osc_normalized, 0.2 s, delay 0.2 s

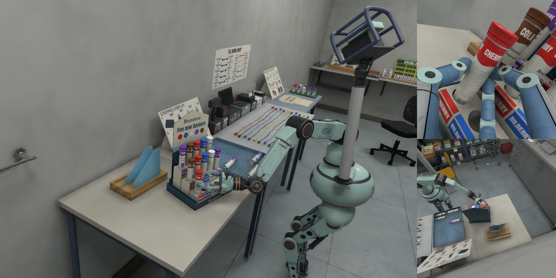R 460 683 113, 86 50 -1, 50 -86 -1, 18, tips 0 -30 150, 7 7 146, -7 7 146. Base. Camera -80 1707 853, 41 -81 -41, -86 -49 11

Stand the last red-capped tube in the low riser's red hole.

[0.000, 0.000, 0.000, 0.000, 0.000, 0.000, 0.96, 0.000, -0.123, 0.030, 0.009, 0.036, 0.018, -0.016, 0.037, 0.021, 0.000, 0.000, 0.000]
